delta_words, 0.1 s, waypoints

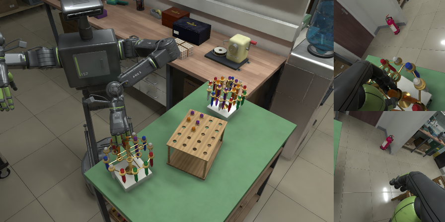R -595 653 776, 0 100 1, 25 1 -97, 96, tips 15 -12 123, 21 106 124, 4 106 125, -13 107 122, -28 104 102. L -209 862 735, 0 100 0, -18 0 98, 11, tips 14 -34 125, 23 -60 125, 6 -60 125, -10 -42 59, -22 -41 54. Base. Camera 1067, 0 68 73, 100 0 0

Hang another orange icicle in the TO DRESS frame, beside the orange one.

R right 1 tipaway 0 L down 2 tipaway 0 open 4t500503500i499497500m500497500r500500500l500500500 B499500500
